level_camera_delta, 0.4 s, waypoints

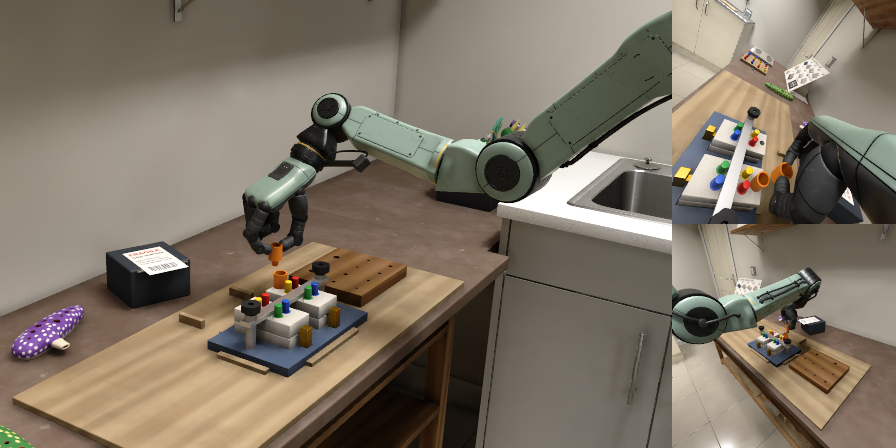R -84 549 1391, -6 100 -4, -78 -7 -62, 8, tips 22 36 129, 24 72 131, 8 54 76, -13 52 67. Base. Camera 1477, 2 33 94, 100 -5 0

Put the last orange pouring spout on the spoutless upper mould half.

R467517424499482500492t500507497i501492497m500500500r500500500 B500500500
